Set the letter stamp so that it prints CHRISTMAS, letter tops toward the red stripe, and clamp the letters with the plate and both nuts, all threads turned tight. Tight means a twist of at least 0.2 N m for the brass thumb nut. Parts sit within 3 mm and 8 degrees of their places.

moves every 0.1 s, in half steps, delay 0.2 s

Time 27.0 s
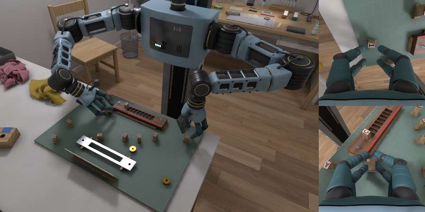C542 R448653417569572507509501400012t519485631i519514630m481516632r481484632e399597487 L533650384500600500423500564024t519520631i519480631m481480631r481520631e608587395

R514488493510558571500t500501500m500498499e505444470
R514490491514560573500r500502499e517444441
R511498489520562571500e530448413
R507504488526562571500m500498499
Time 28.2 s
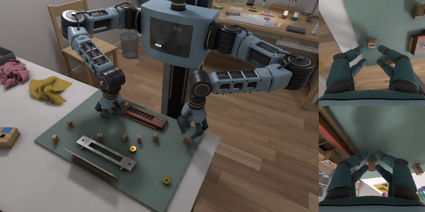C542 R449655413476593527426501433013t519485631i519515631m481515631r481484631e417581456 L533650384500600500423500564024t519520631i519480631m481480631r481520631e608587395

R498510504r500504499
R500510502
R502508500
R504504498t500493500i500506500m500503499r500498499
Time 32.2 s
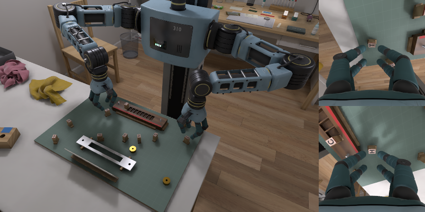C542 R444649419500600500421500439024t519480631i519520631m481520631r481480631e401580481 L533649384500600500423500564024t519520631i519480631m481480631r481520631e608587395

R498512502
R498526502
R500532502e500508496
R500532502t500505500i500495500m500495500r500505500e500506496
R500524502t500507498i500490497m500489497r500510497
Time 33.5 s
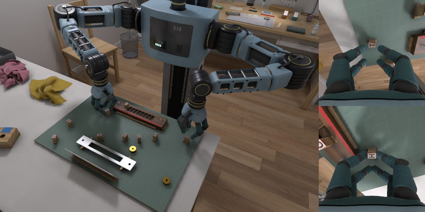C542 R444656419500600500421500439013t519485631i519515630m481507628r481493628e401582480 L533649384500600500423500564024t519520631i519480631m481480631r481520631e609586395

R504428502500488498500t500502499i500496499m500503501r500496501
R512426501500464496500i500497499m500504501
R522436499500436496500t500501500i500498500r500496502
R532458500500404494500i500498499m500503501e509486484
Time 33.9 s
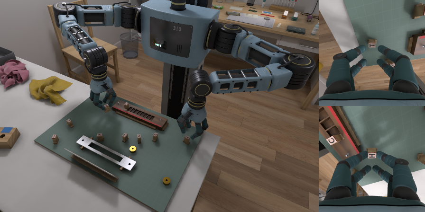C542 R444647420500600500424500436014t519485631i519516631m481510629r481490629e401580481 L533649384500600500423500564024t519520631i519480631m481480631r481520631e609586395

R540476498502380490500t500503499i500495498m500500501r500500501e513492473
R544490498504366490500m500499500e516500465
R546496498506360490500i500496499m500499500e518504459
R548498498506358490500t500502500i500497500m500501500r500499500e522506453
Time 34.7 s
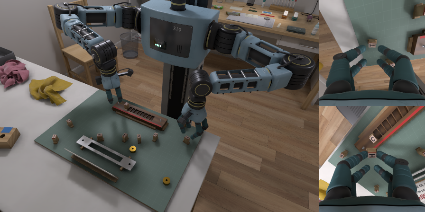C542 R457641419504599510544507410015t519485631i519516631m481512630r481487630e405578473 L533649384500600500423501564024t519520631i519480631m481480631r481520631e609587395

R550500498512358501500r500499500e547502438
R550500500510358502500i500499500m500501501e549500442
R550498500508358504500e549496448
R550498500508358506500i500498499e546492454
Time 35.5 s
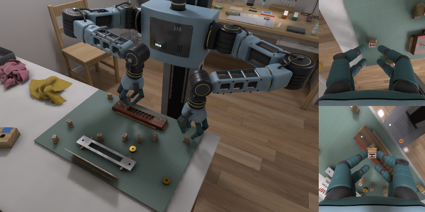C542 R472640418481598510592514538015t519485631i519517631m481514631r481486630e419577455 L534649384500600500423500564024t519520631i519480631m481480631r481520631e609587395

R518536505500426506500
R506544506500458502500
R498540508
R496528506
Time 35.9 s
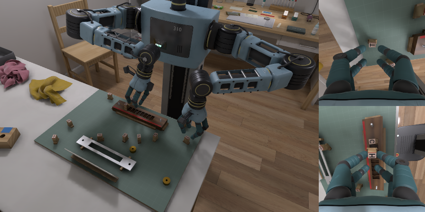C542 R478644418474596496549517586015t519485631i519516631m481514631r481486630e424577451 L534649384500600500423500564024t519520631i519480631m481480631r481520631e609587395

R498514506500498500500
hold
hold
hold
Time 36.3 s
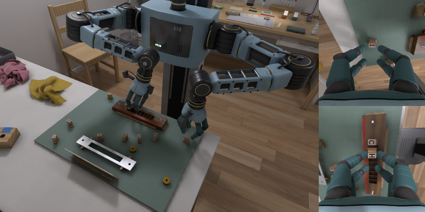C542 R477649418474596495544517588015t519485631i519517631m481514631r481486630e423579451 L534649384500600500423500564024t519520631i519480631m481480631r481520631e609587395

R496504504
R494508504
R494512504
R496512504
R500508502
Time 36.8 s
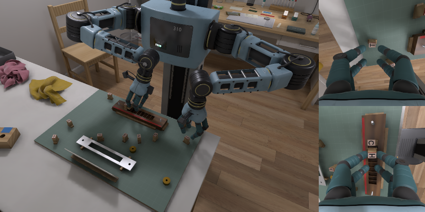C542 R477649418474596495544517588015t519485631i519517631m481514631r481486630e423580451 L534649384500600500423500564024t519520631i519480631m481480631r481520631e609587395

R502504502500498500500
R502502504498498496500
R500500508497498490500
R496500508497500480500
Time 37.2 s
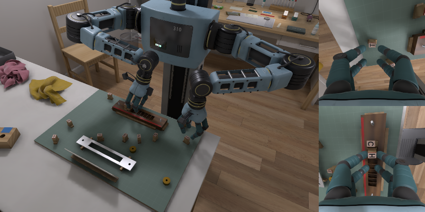C542 R477651418474596495544517588015t519485631i519517631m481514631r481486630e423581451 L534649384500600500423500564024t519520631i519480631m481480631r481520631e609587395

R490500503501500470500
R486502499508500466500
R486502497512500467500
R490504498511500475500
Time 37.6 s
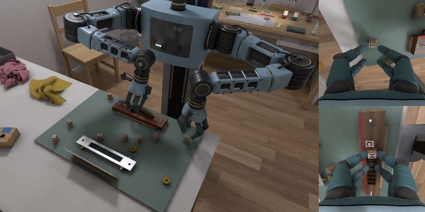C542 R477651419480598494544515588015t519485631i519516631m481514631r481486630e419582455 L534649384500600500423500564024t519520631i519480631m481480631r481520631e609587395

R494504498509500482500
R496504500t500501500i500499500
R498500502502498496500t500499500i500501500m500501500r500499500
Rt500496500i500504500m500504500r500496500
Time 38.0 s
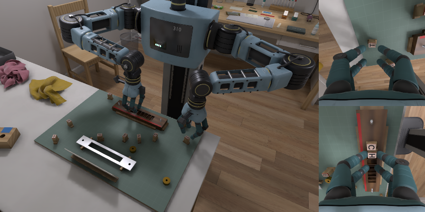C542 R475652419497600500546502589015t519485631i519516631m481514631r481486630e413585460 L533649384500600500423500564024t519520631i519480631m481480631r481520631e609587395

R500494502500500500500t500495500i500505500m500505500r500495500
R500486502t500495500i500504500m500506500
R496474502498504500500i500501500r500497500
R484462497498512500500t500499500
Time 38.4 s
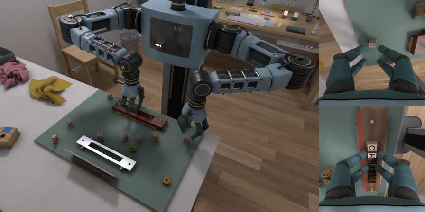C542 R475652418500600501545499589019t519483631i519518631m481515631r481484630e413585461 L534649384500600500423500564024t519520631i519480631m481480631r481520631e609587395

R464456490498526500500t500501500r500499501e485474521
R431466477500552500500
R398478465500576500500
R372490456500594500500
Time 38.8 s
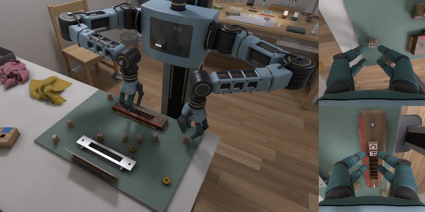C542 R473647418500600500551500586025t519479631i519521631m481520631r481481631e412583462 L534649384500600500423500564024t519520631i519480631m481480631r481520631e609587395

R358496453500604500500
R352498451500610502500e476502539
R350500450500612502500e485502525
R348500448500614502500e491498516
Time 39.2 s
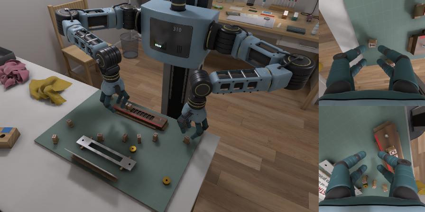C542 R455644411501600501584499554024t519480631i519521631m481520631r481480631e406582470 L533649384500600500423500564024t519520631i519480631m481480631r481520631e609587395

R348504448498612502500
R352512449498610502500
R364522453498602504500
R392526465500582504500
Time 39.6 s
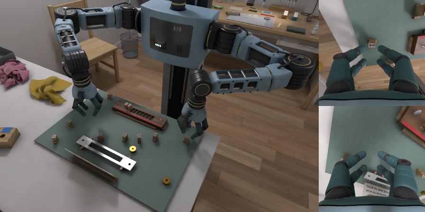C542 R431644402501600501600499494024t519480631i519520631m481520631r481480631e404582473 L533649384500600500423500564024t519520631i519480631m481480631r481520631e609587395

R421526474500558504500
R455518486498534502500
R480510493498516502500
hold
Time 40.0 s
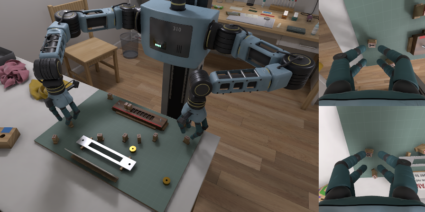C542 R412648395501600501585500447024t519480631i519520631m481520631r481480631e405585471 L533649384500600500423500564024t519520631i519480631m481480631r481520631e609587395

R500500502
hold
hold
hold
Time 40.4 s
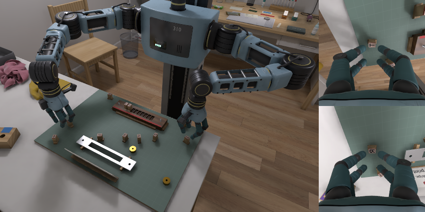C542 R409649394500600500581500441024t519480631i519520631m481520631r481480631e406586470 L533649384500600500423500564024t519520631i519480631m481480631r481520631e609587395

hold
R502498500
hold
hold
R502498502
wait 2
R502512504
R502524504
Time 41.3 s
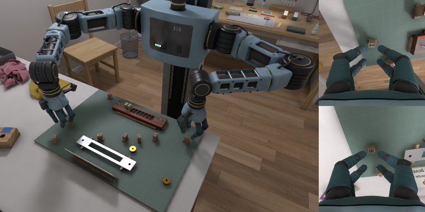C542 R409649394500600500581500441024t519480631i519520631m481520631r481480631e406586470 L533649384500600500423500564024t519520631i519480631m481480631r481520631e609587395

R502534504
R500532502t500505500i500495500m500496500r500505500
R500524502
Rm500496500
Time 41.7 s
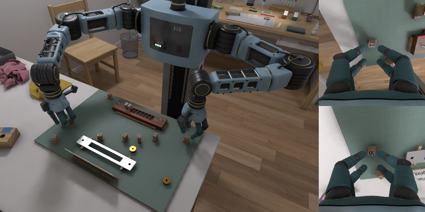C542 R409652394500600500581500441024t519480631i519520631m481520631r481480631e406587470 L533649384500600500423500564024t519520631i519480631m481480631r481520631e609587395

R502506502t500503499i500497499m500497499r500504499
Rt500506498i500492498m500492498r500509497
Rt500507497i500490496m500491497r500510496
R500496502t500505498i500492497m500494498r500507497
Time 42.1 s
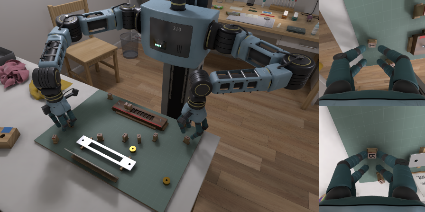C542 R409655394500600500581500441016t519484631i519517631m481516631r481485631e406589470 L533649384500600500423500564024t519520631i519480631m481480631r481520631e609587395

R500488502i500494498m500498500r500502500e500488496
R500474502t500503499i500495499m500502501r500498501
R504452504500498500500i500497499m500504501r500496501
R510432506500494500500t500502500m500504501r500496501
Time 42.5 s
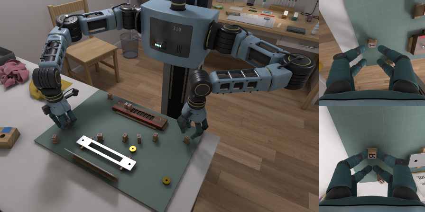C542 R410655394500600500581500441014t519486631i519516631m481509628r481493628e406588470 L533649384500600500423500564024t519520631i519480631m481480631r481520631e609587395

R533426512504478500500t500501500i500497499r500496501
R563432519506458502500m500502501
R601454529512432503500
R630472539514414505500i500498500e513482481
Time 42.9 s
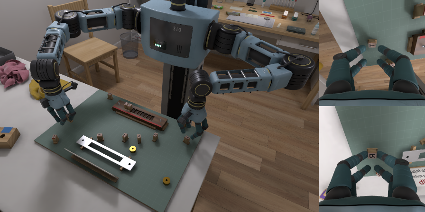C542 R411646394500600500583500445015t519485631i519516631m481513630r481489629e405584471 L533649384500600500423500564024t519520631i519480631m481480631r481520631e609587395

R650488544516400507500e519482473
R658494546516396509500m500501500e528482461
R660500548513392511500e534486454
R660500550511392513500t500501500r500499501e545486444
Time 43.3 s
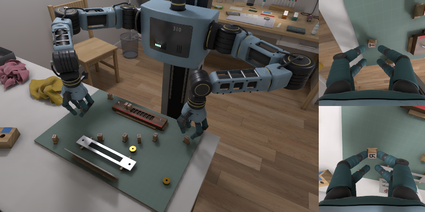C542 R426640399497600505597504477015t519485631i519517631m481514630r481488630e407580469 L533649384500600500423500564024t519520631i519480631m481480631r481520631e609587395

R660500550509392514500m500501500e553488439
R660502550509394514500i500498499e565484433
R654504550505398514500e571488433
R640508547503406514500
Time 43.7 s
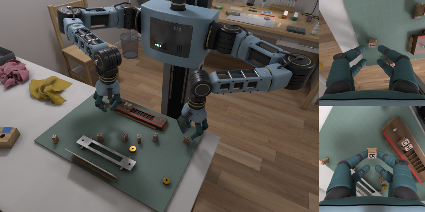C542 R455640407484599506590512543015t519485631i519517631m481515630r481487630e413578461 L533649384500600500423500564024t519520631i519480631m481480631r481520631e609587395

R606522539501428510500
R569538529502450506500
R533544520500472502500r500499500
R509540512
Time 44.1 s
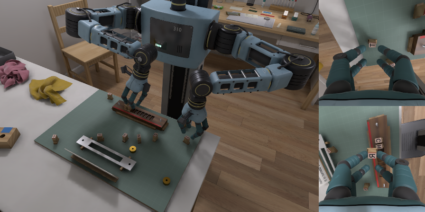C542 R475641413475597498558517579015t519485631i519517631m481515630r481487631e425576451 L534649384500600500423500564024t519520631i519480631m481480631r481520631e609587395

R500526508
hold
hold
R500500502
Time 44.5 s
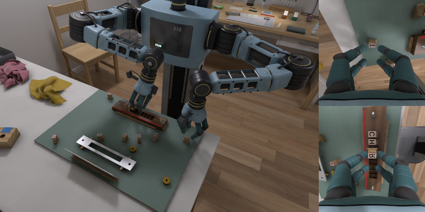C542 R481648416473596494544517588015t519485631i519517631m481516630r481486631e427579449 L533649384500600500423500564024t519520631i519480631m481480631r481520631e608587395

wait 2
R496504504500498502500
R492510506
R492512506
R496512504
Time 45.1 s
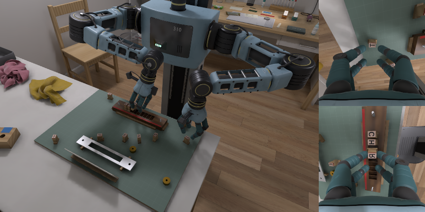C542 R481649416474596494544518588015t519485631i519517631m481516630r481486631e427579449 L534649384500600500423500564024t519520631i519480631m481480631r481520631e609587395

R500508502
R504506502
R504502504498500496500
R500500508497498490500
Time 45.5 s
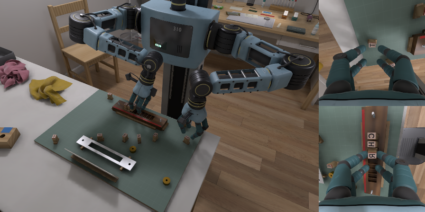C542 R480651417473596494543518589015t519485631i519517631m481516630r481486631e427580449 L534649384500600500423500564024t519520631i519480631m481480631r481520631e609587395

R494500508497498478500
R490500503501500470500
R486502499508500466500i500499500
R486502497512500469500
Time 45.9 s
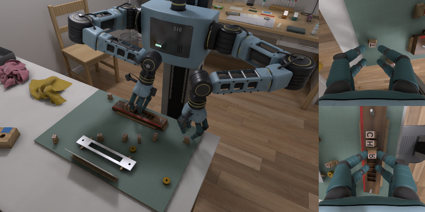C542 R481651417476597493543517589015t519485631i519517631m481516630r481486631e424581451 L534649384500600500423500564024t519520631i519480631m481480631r481520631e609587395

R490504498511500475500
R494504498509500482500t500501500
R496504500504500490500t500501500i500499500
R498500502t500499500i500501500m500501500r500499500
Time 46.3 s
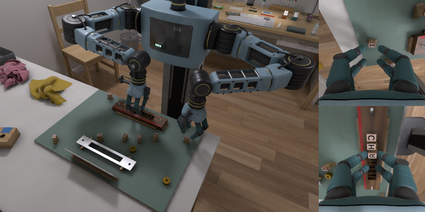C542 R479651417495600498545504589016t519485631i519517631m481516630r481486631e417584456 L533649384500600500423500564024t519520631i519480631m481480631r481520631e609587395

Rt500496500i500503500m500504500r500496500
R500494504t500494500i500505500m500505500r500495500
R500484502i500503500m500503500r500495500
R496472500500504500500
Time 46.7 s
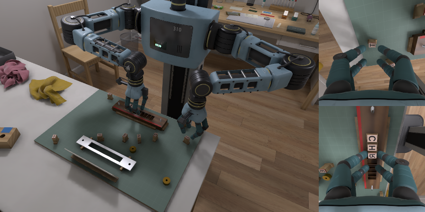C542 R479652417499600500545500589018t519484632i519518632m481516630r481485631e416585457 L534649384500600500423500564024t519520631i519480631m481480631r481520631e609587395

R482460493500518500500t500500499i500499499e492476510
R465456482500538500500
R434466465500572500500
R406480449500600500500m500501500
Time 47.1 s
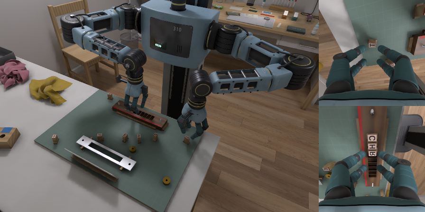C542 R478648416499600500548500588025t519479631i519521631m481519630r481480631e415584458 L534649384500600500423500564024t519520631i519480631m481480631r481520631e609587395

R385492438500624500500e474500531
R375496434498634500500e481496525
R371498431498638500500
R369498431498640502500
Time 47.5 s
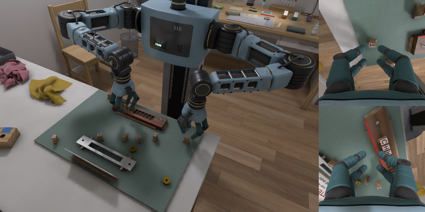C542 R465644409500600501583500556023t519480631i519520631m481520631r481480631e412582462 L534649384500600500423500564024t519520631i519480631m481480631r481520631e609586395

R369498429498642502500
R369500429500642502500e509506488
R369500429498642502500e515504481
R371502431498640502500e523504471
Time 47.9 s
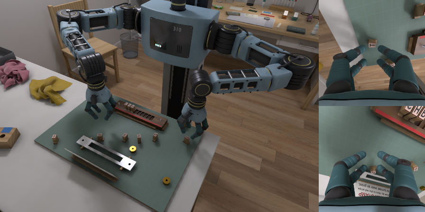C542 R445644397500600501598500481023t519480631i519520631m481520631r481480631e410582464 L534649384500600500423500564024t519520631i519480631m481480631r481520631e609587395

R375510432498638502500e536510456
R381520436498630504500
R404526449498606504500
R432528465498576504500
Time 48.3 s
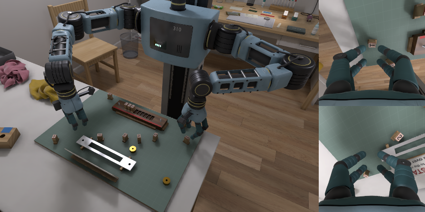C542 R424644385501600501555500417023t519480631i519520631m481520631r481480631e413583460 L533649384500600500423500564024t519520631i519480631m481480631r481520631e609587395

R461520480498544502500
hold
hold
R500500502498502502500
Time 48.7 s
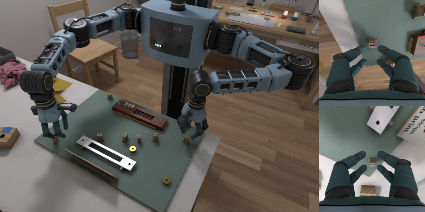C542 R411649378501600501508501400023t519480631i519520631m481520631r481480631e420587453 L533649384500600500423500564024t519520631i519480631m481480631r481520631e609587395

hold
hold
hold
R500512504
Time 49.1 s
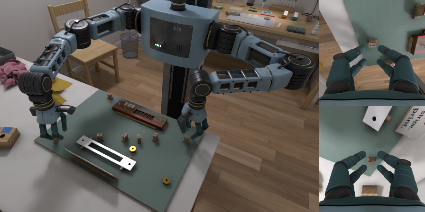C542 R410649377500600500505500400023t519480631i519520631m481520631r481480631e421587453 L534649384500600500423500564024t519520631i519480631m481480631r481520631e609587395

R502526504500498500500
R502534504
R502532504t500504500i500496500m500496500r500505500
R500522504
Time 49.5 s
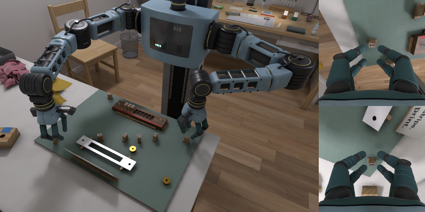C542 R410651377500600500505500400023t519480631i519520631m481520631r481480631e420588453 L534649384500600500423500564024t519520631i519480631m481480631r481520631e609587395

R500514504
Rr500503499
Rt500507497i500488496m500488496r500512495
Rt500513494i500480491m500480491r500521490
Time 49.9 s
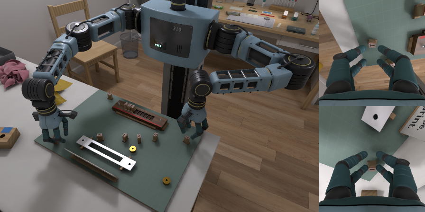C542 R410655377500600500506500400017t519483631i519517631m481518631r481484631e421590453 L533649384500600500423500564024t519520631i519480631m481480631r481520631e609587395

R500496502t500513494i500479490m500478490r500522490
R502486502t500507497i500488494m500481491r500519491
R502470502t500501500i500498499m500486494r500514494
R506446506500502500500t500494503i500508503m500496499r500504499
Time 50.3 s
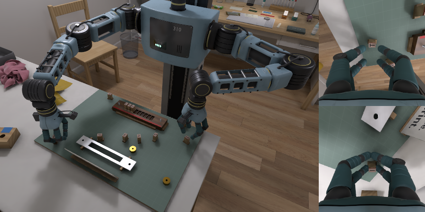C542 R410656377500600500506500400000t519492627i519504626m481515630r481487630e421590453 L533649384500600500423500564024t519520631i519480631m481480631r481520631e609587395

R513428511500504502500t500492504i500512505m500500501r500498501
R541424522498508504500r500498501e470454531
R574436538496514506500t500497502i500506503m500499501r500499501e460452544
R609458556494522508500
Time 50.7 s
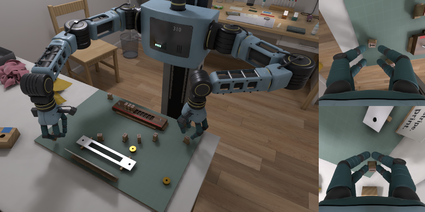C542 R411649377500600500505500400005t519488629i519509628m481516631r481485630e420587454 L533649384500600500423500564024t519520631i519480631m481480631r481520631e609587395

R637478569492528510500m500498500
R652490578491530512500
R658498580491532512500m500498500
R660500580493532512500r500502500e512476491
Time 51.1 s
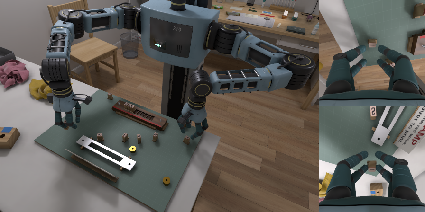C542 R425641384495600496495496400014t519485631i519515631m481516632r481483632e413580461 L533649384500600500423500564024t519520631i519480631m481480631r481520631e609587395

R660502580493532512500e529474471
R660500580495532512500m500498499e546472456
R660500578495532512500r500502499
R654502576495532512500
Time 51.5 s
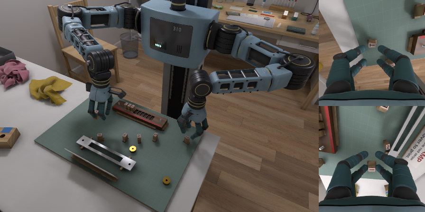C542 R450640396486599493478490403014t519485631i519515631m481516632r481484632e413576462 L533649384500600500423500564024t519520631i519480631m481480631r481520631e609587395

R645506573495530512500m500498499r500503499
R613520560498524510500r500503499
R578536546498516508500
R541544530500510504500
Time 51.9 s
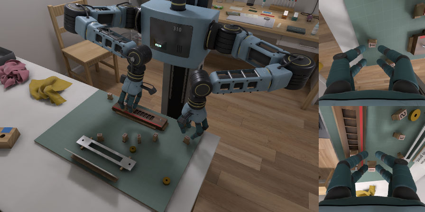C542 R472640407478597493464485408014t519485631i519515631m481516632r481484632e424573452 L534649384500600500423500564024t519520631i519480631m481480631r481520631e609587395

R515542519m500497499
R501528510r500503499
hold
Rr500504499
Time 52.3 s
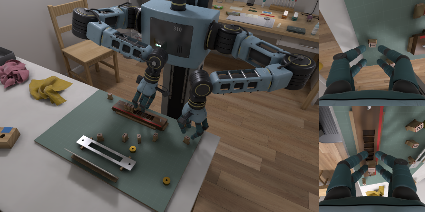C542 R485646414473596494456483412014t519485631i519515631m481516631r481484632e431575447 L534649384500600500423500564024t519520631i519480631m481480631r481520631e608587395

Rr500504498
R500500502m500497498
hold
hold
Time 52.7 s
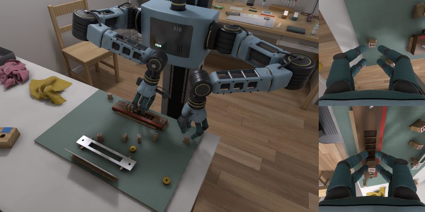C542 R485648414473596495456483412014t519485631i519515631m481516631r481484631e431576447 L534649384500600500423500564024t519520631i519480631m481480631r481520631e609587395

hold
R498500502
Rm500496499
hold
